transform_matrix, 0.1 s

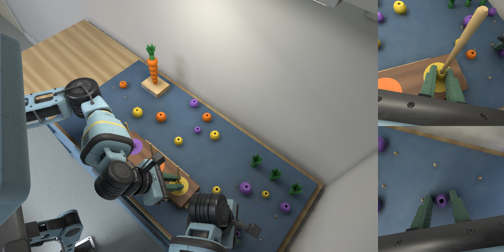R 645 -298 28, 37 -29 -88, -63 -78 0, 32. L 557 -105 69, 71 -12 -69, -16 -99 1, 17. Base. Camera 449 -342 774, 27 47 -84, 88 -47 3
right matrix: 0.687 -0.628 0.366 0.645 -0.555 -0.778 -0.293 -0.298 0.469 -0.002 -0.883 0.028; gripper: 0.032
left matrix: 0.683 -0.158 0.713 0.557 -0.103 -0.987 -0.120 -0.105 0.723 0.009 -0.691 0.069; gripper: 0.017
base: 0.000 0.000 0.000

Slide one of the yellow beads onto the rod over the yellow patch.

right matrix: 0.687 -0.628 0.366 0.645 -0.556 -0.778 -0.293 -0.298 0.469 -0.002 -0.883 0.028
left matrix: 0.684 -0.159 0.712 0.557 -0.104 -0.987 -0.121 -0.105 0.722 0.009 -0.691 0.058; gripper: 0.015
